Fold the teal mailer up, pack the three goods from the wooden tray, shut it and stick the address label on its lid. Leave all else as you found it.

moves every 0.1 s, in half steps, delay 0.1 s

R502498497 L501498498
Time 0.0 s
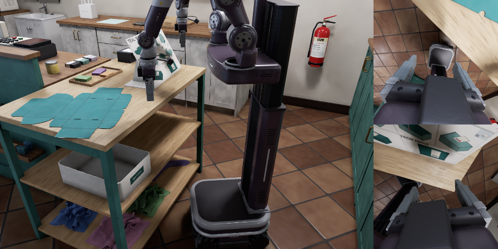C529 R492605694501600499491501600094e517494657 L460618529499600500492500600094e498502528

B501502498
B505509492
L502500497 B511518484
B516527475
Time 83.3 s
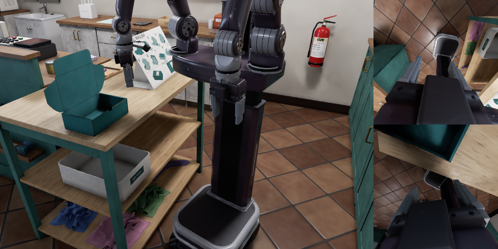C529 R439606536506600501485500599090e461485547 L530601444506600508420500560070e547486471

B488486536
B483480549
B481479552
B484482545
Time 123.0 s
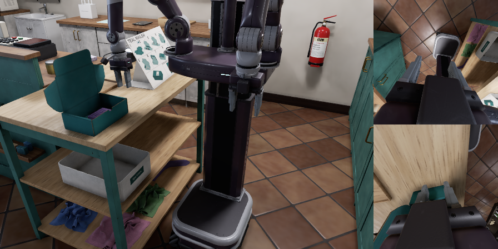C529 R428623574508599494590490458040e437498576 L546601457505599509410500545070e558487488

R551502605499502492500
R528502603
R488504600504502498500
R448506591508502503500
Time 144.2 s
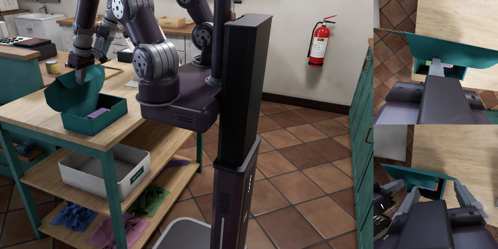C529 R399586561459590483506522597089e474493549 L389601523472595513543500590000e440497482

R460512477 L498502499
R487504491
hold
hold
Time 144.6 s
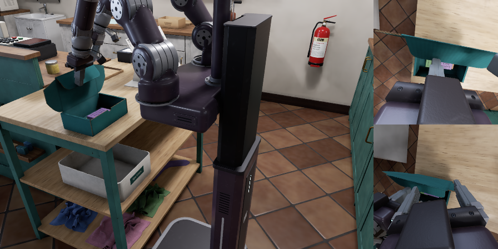C529 R390589556459590482506522597089e468498547 L388602524472595513543500590000e439497483

R501498498
hold
R498502499500502500500
R493516503500504500500
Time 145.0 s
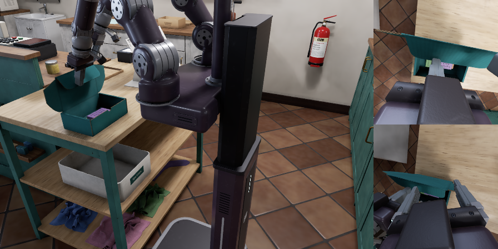C529 R390589556459589482506522597089e468498547 L388602524472595513543500590000e439497483

R488532504500506500500
R490536503
R496528502 L506500492
R503514500 L529498466
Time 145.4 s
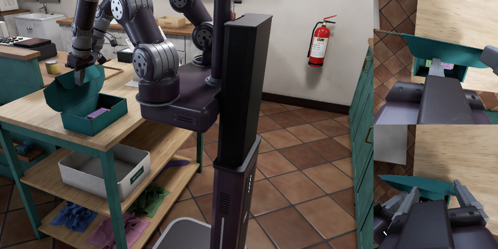C529 R388595557458589484509522597089e465501548 L388602524472595513543500590000e439497483

L545496439500500500522
L528498419502500497500
L496502412503502492540
R500510500 L466506410504506491500
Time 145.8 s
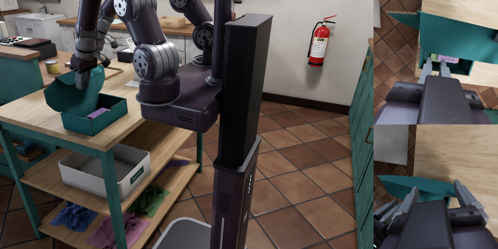C529 R388595557457589483509523597089e464502549 L395602513473595515543499590022e442492477

L450508411504506491528
L445506412504506491500
L443506414504506491517
L435506425505506489500
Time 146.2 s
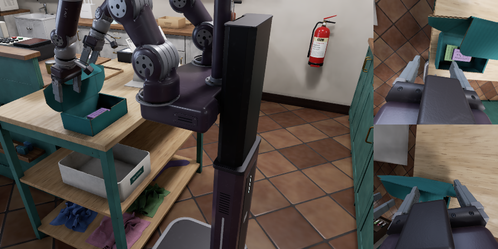C529 R387595557457589482509524597089e464502549 L386603494480596519547493588077e434492465

L425504440504506491500
L411502464504506491500
L402500487504506491500
L400500503503506492500
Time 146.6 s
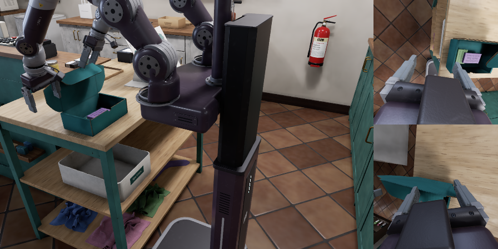C529 R388595557457589482509523597089e464502549 L370604481489596524550485585094e423499457

L406498515503504495500
L427498537
L454498558
L495498570
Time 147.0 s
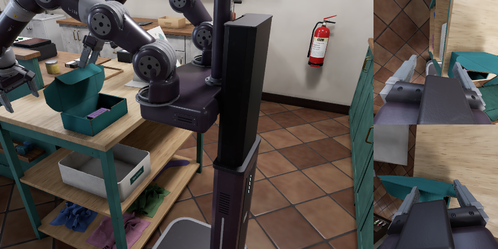C529 R387595557457589482509523597089e465502549 L350605484495596526552480583094e411513458

L524498566
L527498541
L511498515
hold
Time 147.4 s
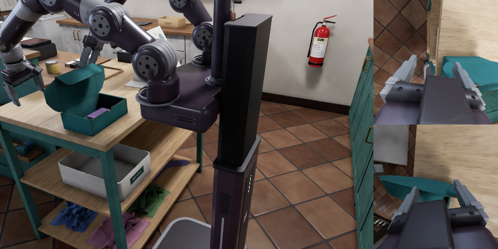C529 R388595557457589482509524597089e464502549 L352605496494596526552481584094e412514464

hold
hold
hold
L502498501
L500498503
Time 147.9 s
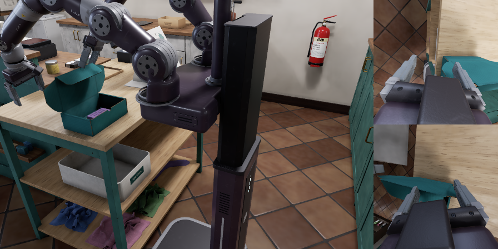C529 R388595557457589482509523597089e465502549 L352605496494596526552481583094e412514464

hold
hold
hold
R509510501501514496500 L519500487501498498500
R514510500500528493500 L536500477502494497500
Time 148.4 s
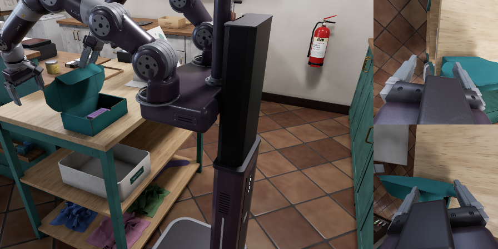C529 R388595557457589482509523597089e465502549 L351605497493596526552481583094e412514464

R520512499497534490500 L546500476503488495500
R524512497493532490500 L552502483506484492500
R523514499488532489500 L552506493507484490500
R521514498487534491495 L548506502505486489500
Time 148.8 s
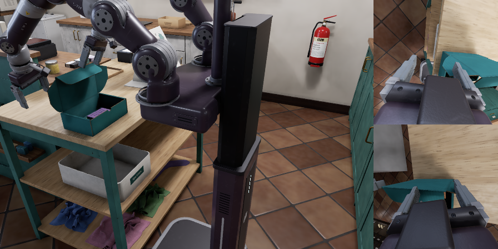C529 R391596556459590487532528591089e466500547 L361605492495595529542476587094e417507461

R518514495485534494500 L546506511504488488500
R517514493482534497488 L543506516502488487500
R519516487478528499500 L544508521502486484500
R524518483478520504496 L544510521502486484500
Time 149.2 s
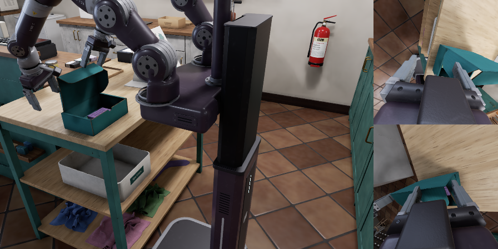C529 R393596555458589485549537579076e467499547 L369607493499595532532470590093e418505461

R533520477480504508500 L542516513500490486500
R544524472483490510500 L543524498501494488500
R552528468489478509500 L542532488501498488500
R554534469494470505506 L540538484500500490500
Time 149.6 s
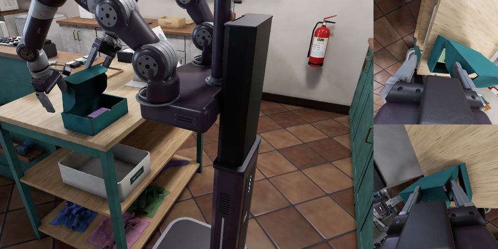C529 R401599550451582470547554570074e472499550 L379611495507594533521466592094e419506463

R554542469496466502500 L537544482497500490500
R551546473500468497511 L533546481497500490500
R544544482509478487500 L525540486497502493500
R539534493518490478500 L510526490
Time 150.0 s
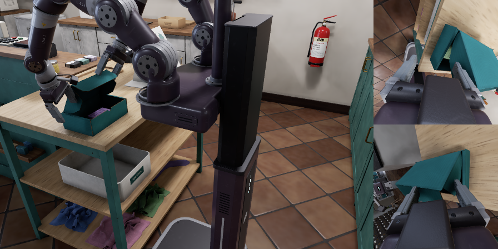C529 R412607545458580458529556578092e471502552 L387621492514594532519466592094e416510462

R532524496521498473503 L471500499497504500500
R527516497521502473500 L439478511498506503500
R522512496523502475500 L433468529498514510500
R518510495522502476500 L448470546495522518500
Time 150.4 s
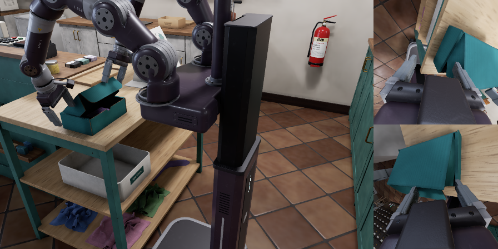C529 R417611544472590468534541585094e470501549 L381621492514594530522467592094e414513463

R511508498514502483500 L487480567495522518500
L523494578496516512500
L537508573499512509500
L536518557500510507500
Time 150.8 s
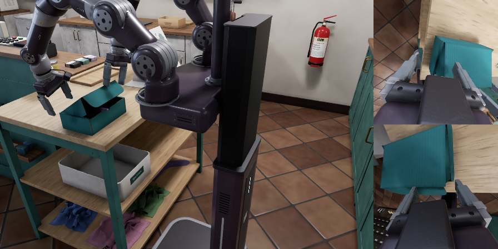C529 R419612544482596478539528588094e468499545 L377617507508597525539474588094e417513474

L522522531
L509518509
R503500500 L501510498
L502506497499500502500
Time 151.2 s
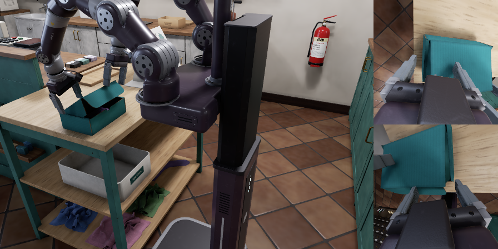C529 R419612544482596478539528588094e467500545 L381621513507597524543475587094e418514477

R503498500
hold
R507496497501500498476
R528480485508500489500
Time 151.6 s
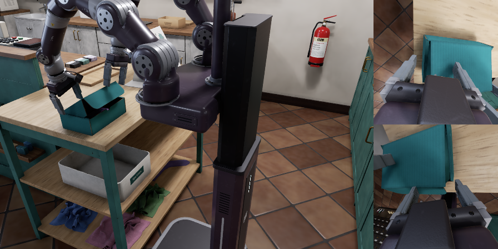C529 R419612544482596478539527588094e467499545 L381621513506597524543476587094e418514477

R545468471515500482460
R528480446512500489477
R500500424504500501471
R484510415501500506500
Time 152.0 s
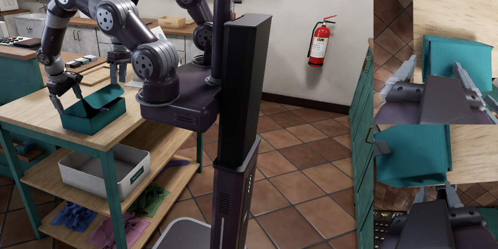C529 R425608536490598486541517590032e470495536 L381621513506597524543476587094e418514477

R480512415499500509477
R479512412498500510500
R480512417499500509500
R480520452498500506500 L501498498
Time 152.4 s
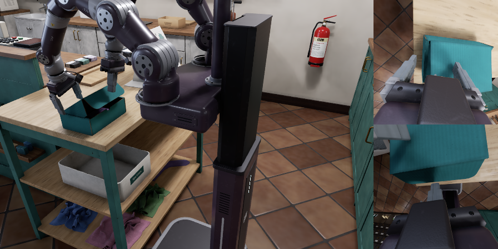C529 R421611520485598486540519590000e468496528 L381621513506597524543475587094e418514477

R481528489 L500498500500498500500
R479530509 L500496500
R476526513
R474522513
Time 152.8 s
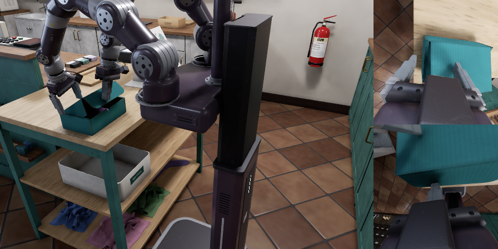C529 R417617515482597485540521589000e463501525 L380621513506597525542475587094e418514477

R472520515 L503500500
R479520512 L506506499
R488522506 L510512497
R503528500 L513522495
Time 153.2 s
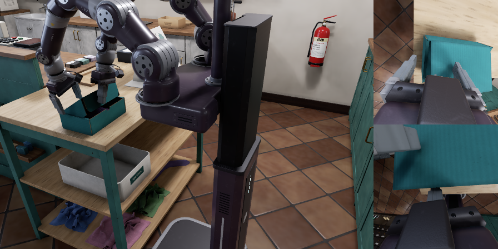C529 R411622517483597485540521589000e458508527 L381622513506597525542475587094e418515477

R513528495502500501500 L515526493
R513518495 L511520495497500500500
hold
hold
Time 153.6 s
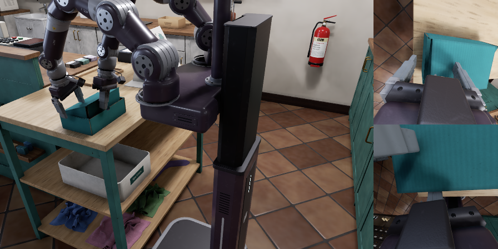C529 R413627516482597486540520590000e457510526 L382625512506597525542475587094e417516477

hold
R523488502 L507514497
R545480510 L508524496499498502500
R552474537 L508528496
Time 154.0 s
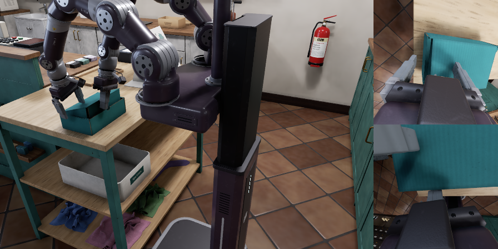C529 R414626517482597486539520590000e458509526 L383626512506597524542475587094e417517477

R553474564 L508528496
R551476580 L507526497
R552476583 L504520498
R552476583 L504512498
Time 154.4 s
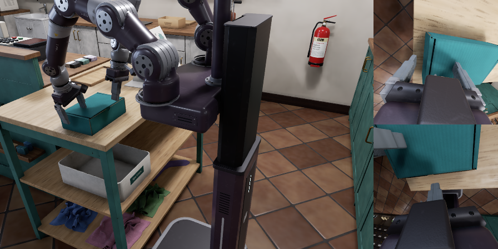C529 R424621528482597485539521590000e466503534 L383632511505597525541475588094e416520478

R549478576
R531486549 L504508498497500500500
hold
hold
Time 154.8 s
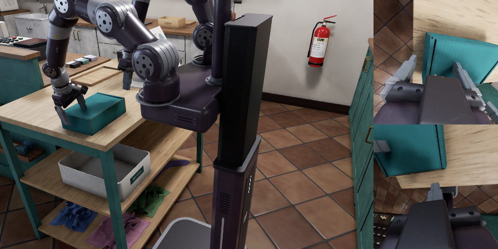C529 R433616543481597485539521589000e474498543 L383632511506597525541475588094e415521478

hold
hold
R526476536505500493510 L506470495
R550454572511500488517 L511432488496500502485
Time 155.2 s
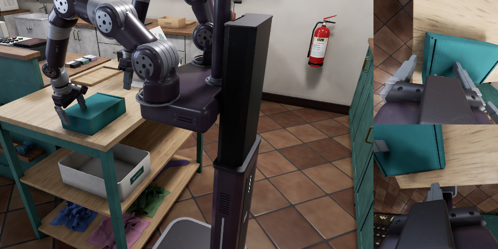C529 R434616544483597486539520590000e475497544 L384632511506597525541474588094e416519477

R559444586513500485500 L523416467490502503500
R563444584514500483509 L539424444485502504485
R562444585515500482500 L544430431482502505500
R556448581515500482500 L545434426482502505486
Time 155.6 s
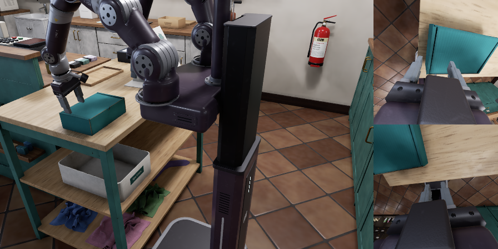C529 R444606560491599493541510591026e483490547 L388618505504598520542480589064e423507473

R535468551509500487500 L545436426482502502500
R515488518505500493500 L546436427482502502485
L546436427480502503500
R503498500 L544440431483502503500
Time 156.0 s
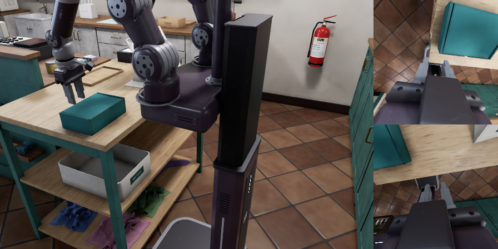C529 R451599571499600499541501591026e488487549 L398604490501600508543492590035e435493466

L530462455489502502500
L513486482
hold
hold
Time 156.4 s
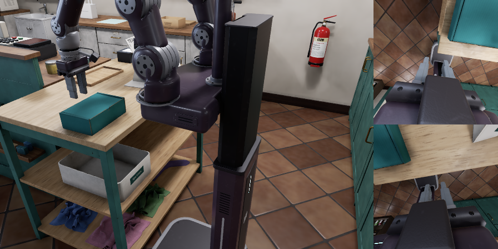C529 R451599571500600500541500591026e488487548 L404596481499600500544500590035e444486461

L501498498
hold
L503496495
R502498497 L503496495
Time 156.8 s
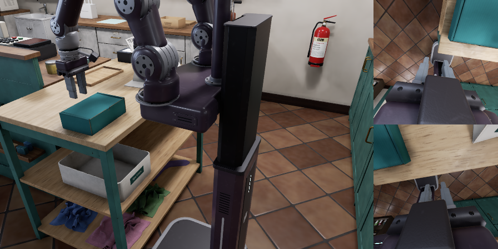C529 R451599571500600500541500591026e488487548 L404596481500600500544500590035e444486461

hold
hold
hold
B500499500
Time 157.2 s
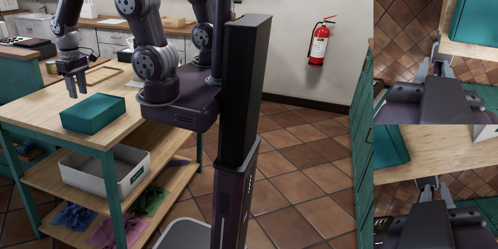C529 R451599571500600500541500591026e488487548 L404596480500600500544500590035e444486461

B501494500
B501488500
B501481500
B502474501
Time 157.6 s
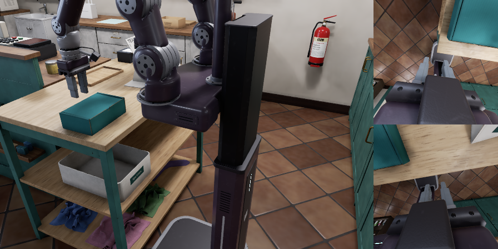C529 R452599573500600500541500591026e489487551 L405596483500600500544500590035e445486463

B503468501
B503462501
B503456501
B504451501
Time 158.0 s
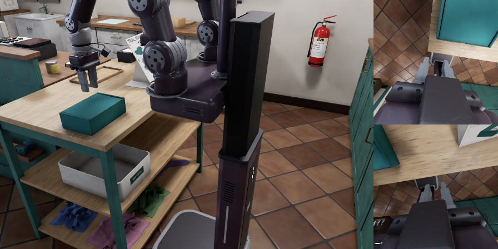C529 R457599587500600500541500591026e494487563 L410596496500600500544500590035e450486475

B504447501
B504442502
B505438502
B505434502
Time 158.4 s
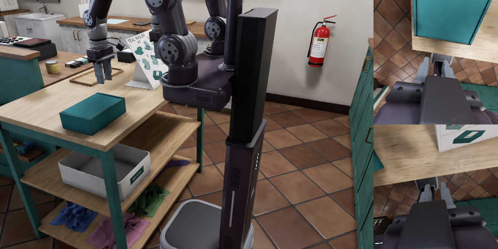C529 R466599608500600500540500592026e502487584 L419596518500600500544500590035e459486496

B505432501
B505429502
B506428502
B506427502
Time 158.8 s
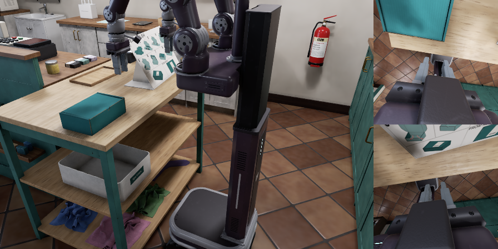C529 R476599636500600500540500592026e512487611 L430596545500600500543500590035e470486523

B505426502
B505426502
B506427502
B506428502
